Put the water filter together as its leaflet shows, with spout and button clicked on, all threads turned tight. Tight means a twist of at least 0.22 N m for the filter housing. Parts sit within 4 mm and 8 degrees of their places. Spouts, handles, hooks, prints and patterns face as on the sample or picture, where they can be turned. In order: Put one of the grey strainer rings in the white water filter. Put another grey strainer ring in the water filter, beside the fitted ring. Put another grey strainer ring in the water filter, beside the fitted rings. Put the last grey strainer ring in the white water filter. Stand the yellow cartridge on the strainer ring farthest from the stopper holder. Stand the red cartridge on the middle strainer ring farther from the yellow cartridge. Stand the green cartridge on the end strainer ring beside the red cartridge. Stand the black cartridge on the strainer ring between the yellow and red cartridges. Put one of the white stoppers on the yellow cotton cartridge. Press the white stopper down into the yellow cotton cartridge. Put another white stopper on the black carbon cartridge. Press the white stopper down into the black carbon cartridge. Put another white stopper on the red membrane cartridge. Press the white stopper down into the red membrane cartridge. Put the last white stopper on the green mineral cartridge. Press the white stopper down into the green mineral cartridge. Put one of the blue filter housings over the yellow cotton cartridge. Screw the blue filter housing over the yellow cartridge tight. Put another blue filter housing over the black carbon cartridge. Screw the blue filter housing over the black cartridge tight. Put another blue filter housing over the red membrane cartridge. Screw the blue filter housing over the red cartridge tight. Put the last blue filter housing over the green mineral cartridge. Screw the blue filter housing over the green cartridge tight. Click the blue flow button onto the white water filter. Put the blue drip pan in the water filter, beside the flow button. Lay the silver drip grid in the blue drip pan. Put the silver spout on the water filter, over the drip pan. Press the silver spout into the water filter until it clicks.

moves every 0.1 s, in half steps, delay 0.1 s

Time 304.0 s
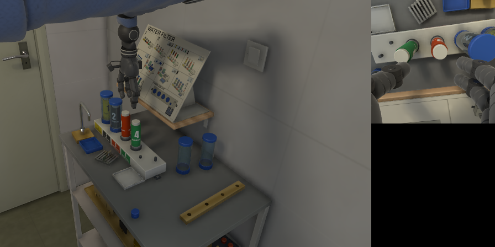C531 R459645532501600501450500587070t500453677i515546678m485546679e505519443

R544492448500462500500e540486459
R544494448500464500500e538486459
R544494450500464500500
R546496450498462500500
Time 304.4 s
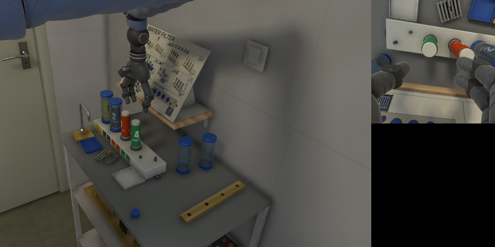C531 R469644521501600501428500570070t500453677i515546678m485546679e514514434

R544494450498462500500e539502453
R543494452498462500500
R543496454498462500500
R545496456500464500500
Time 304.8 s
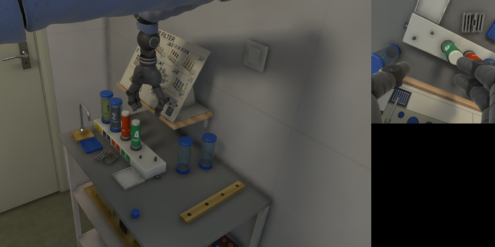C531 R479644511500600501412500547070t500453677i515546678m485546679e523513424

R543500458500464500500
R542500462500462500500
R541502466498462498500e519490470
R543504472498462498500e513492478
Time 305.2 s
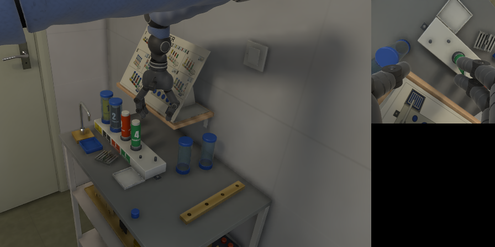C531 R489644503500600501402500521070t500453677i515546678m485546679e529511414

R542504478500462500500e514492476
R541508482500464500500
R539508485500464500500
R536510491500462500500
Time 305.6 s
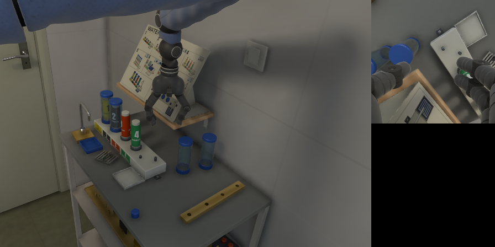C531 R498646498500600500400500494070t500453677i515546678m485546679e532509409

R535512493500462498500
R535514495500462498500e507516491
R533514497500462498500e510528489
R533516499500462500500e507526493
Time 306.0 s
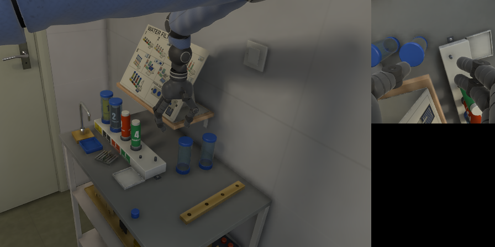C531 R506650497500600500406500466070t500453677i515546678m485546679e534509406

R530518500500464500500
R529516506500464498500
R525518510500462498500
R522516513500464500500e497518510
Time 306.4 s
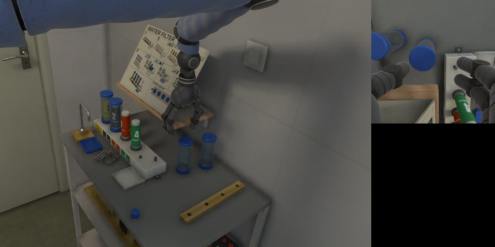C531 R513654498500600500419500442070t500453677i515546678m485546679e534512406

R519516511500470500500e497520510
R513512508502478498500e497514508
R505508505502486498500e497510508
R500502502500492500500
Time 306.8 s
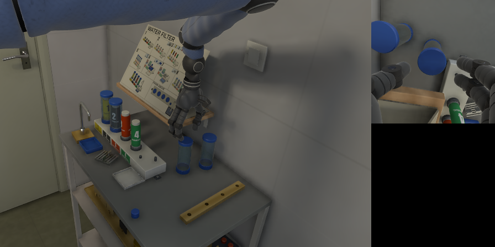C531 R517658500500600500432501427070t500453677i515546678m485546679e534514408

hold
hold
hold
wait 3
R496496499
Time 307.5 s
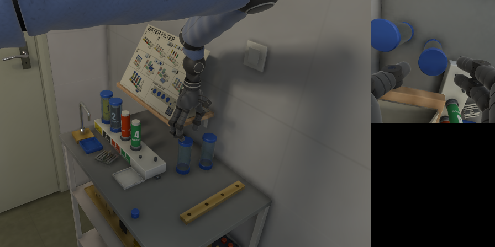C531 R517658501500600500434500425070t500453677i515546678m485546679e533515408

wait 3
R498510502
R497524504
R498536502
R498538500
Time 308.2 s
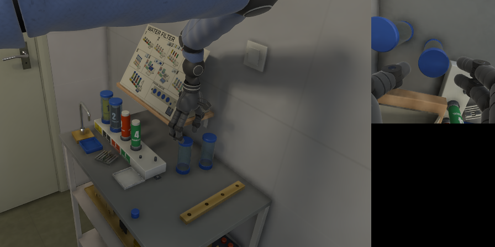C531 R517662502500600500434500425070t500453677i515546678m485546679e533517409

R498534498
R496522499t500504500i500496500m500496500
R496510497t500505500i500495500m500495500
Rt500505500i500495500m500495500
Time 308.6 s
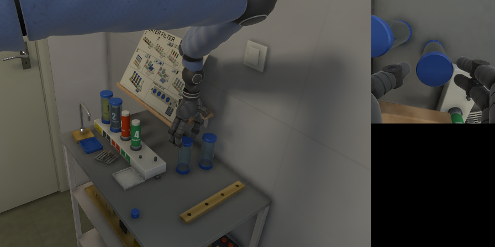C531 R517669502500600500434500425067t500454677i515544678m485545679e532521411

R498496500t500505500i500495500m500495500
R498496500t500505500i500495500m500494500
R498496500498500502500t500505500i500495500m500494500
Rt500505500i500495500m500494499
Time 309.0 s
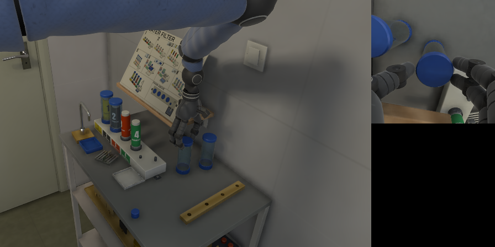C531 R517669502500600500434500425055t500461677i515538678m485538679e532522411

Rt500505500i500495500m500494499
Rt500501500i500499500m500498500
Rt500508498i500495499m500494499
Rt500516495i500489497m500488497
Rt500521494i500485496m500484496
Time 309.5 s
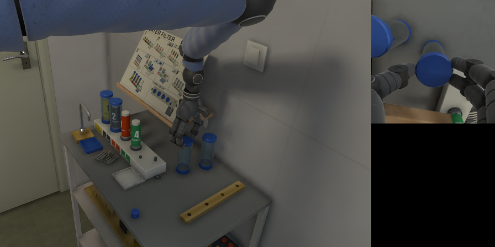C531 R517669502499600499434499425050t500463677i515536678m485535678e532522412

hold
R498494498i500484497m500483496
R498480498
R497466493500498500500
R495456479500490500500e514494476
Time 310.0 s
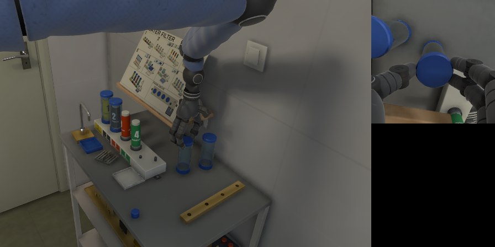C531 R518668502499600499434499425048t500465676i515535678m485535678e532521411

R494452461498482500500e524496459
R483444449498474500500e523480457
R469436449500466500500e515460464
R458436457500462500500
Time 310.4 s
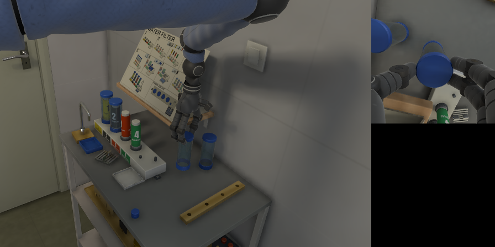C531 R516658495499600499443499418048t500465676i515535678m485535678e536517403

R452434469498460500500
R448440484498460500500
R448446496498460502500
R449450505498460502500
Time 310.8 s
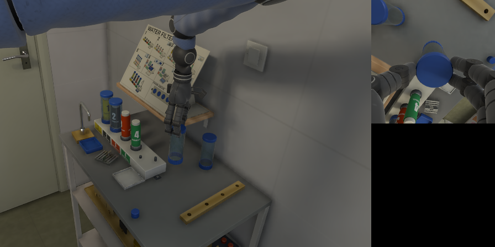C531 R507646488500600499469500405048t500465676i515535678m485535678e538508398

R448452512498460500500
R446456520498460500500
R448456525498462500500e474468539
R450458527500462500500e472468538
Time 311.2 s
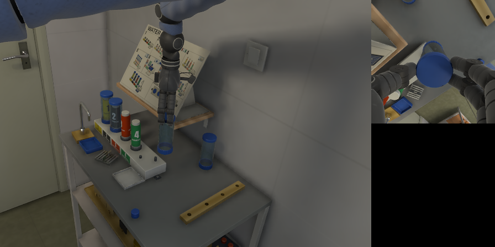C531 R497636491500600498498498400048t500465676i515535678m485535678e534501403

R451458531500462500500
R452460535500460500500
R454460538500460500500
R454462540500460500500
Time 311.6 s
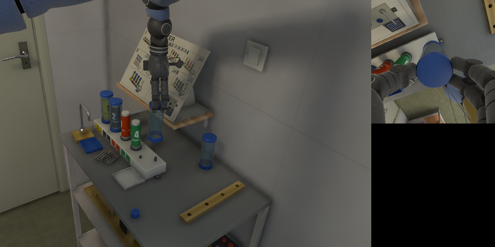C531 R487628498501600498526498403048t500465676i515535678m485535678e528494411

R453464542500462500500
R453468542500462500500
R455472542500462500500e459478545
R455476544500460500500
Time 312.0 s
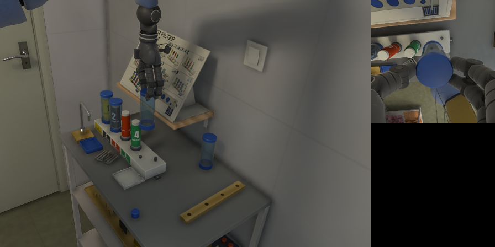C531 R478621507501600499553498415048t500465676i515535678m485535678e521489419

R455480546500460500500
R453486548500460500500
R453490546502462500500
R453496546502462500500
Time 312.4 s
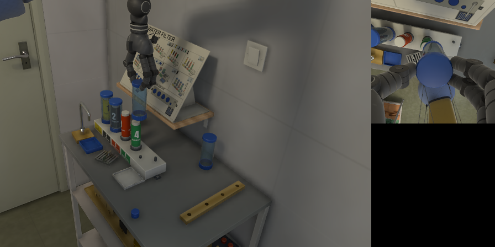C531 R469618516502600498575498434048t500465676i515535678m485535678e511485429

R455498544500460500500
R455502544500460498500
R457506544502462498500e449500545
R460510539502464500500e456504540
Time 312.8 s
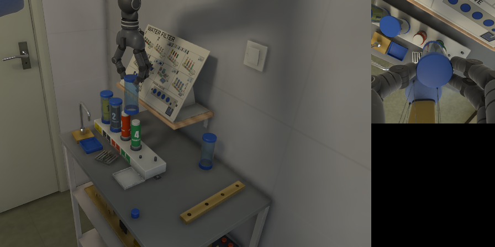C531 R460618526502600499591497458048t500465676i515535678m485535678e501484438

R467510532500468500500e471520532
R477508519500476500500e487530522
R486506510502484500500e500534512
R493500503502492500500
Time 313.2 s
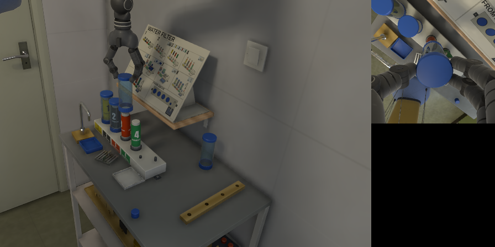C531 R453621533502600499598497480048t500465676i515535678m485535678e494486445

hold
hold
hold
R496498499
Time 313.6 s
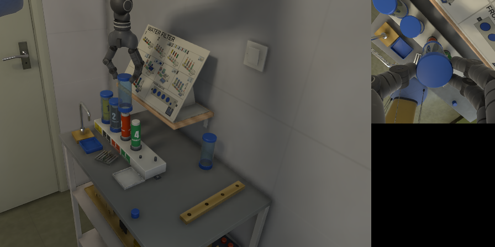C531 R453621534502600500599498484048t500465676i515535678m485535678e495488445

hold
R498500498
hold
hold
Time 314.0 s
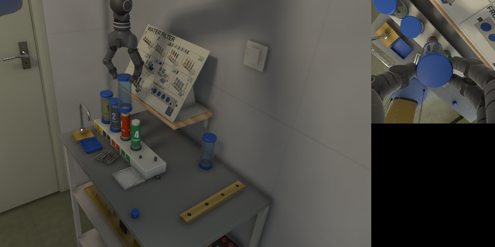C531 R453622534502600500599498483048t500465676i515535678m485535678e495488445

hold
R497504504
R497512506i500484495m500484496
R497524504
